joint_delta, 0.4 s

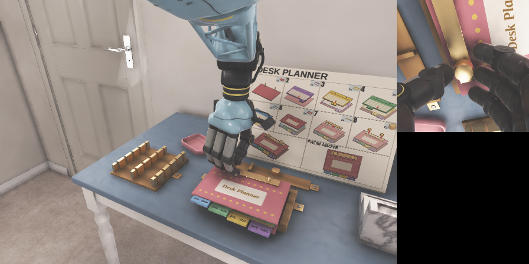R joints 56 79 67 88 -76 68 -145, 771 -236 81, 0 0 -100, -99 15 0, 22, tips 0 -22 176, 30 19 178, 0 23 178, -30 19 178. Torso joints 562. Base. Camera 293 -522 450, 68 57 -46, 63 -77 -2

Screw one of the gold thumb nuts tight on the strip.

R492480475502523478827480t500517492i500492497m500488496r500491497 T499 B500500500
